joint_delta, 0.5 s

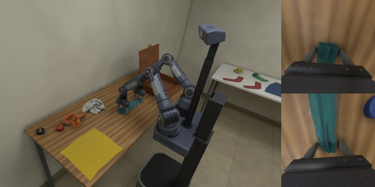R joints -3 56 3 89 -35 42 -58, 521 -142 18, 0 0 -100, 100 -1 0, 76. L joints -38 71 -47 84 36 45 -102, 530 98 18, 0 0 -100, 100 -1 0, 80. Torso joints 592. Base. Camera -204 1045 1006, 43 -72 -55, -82 -57 11

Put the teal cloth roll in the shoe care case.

R500504499499499496501500 L503504503499501495499500 B500500500
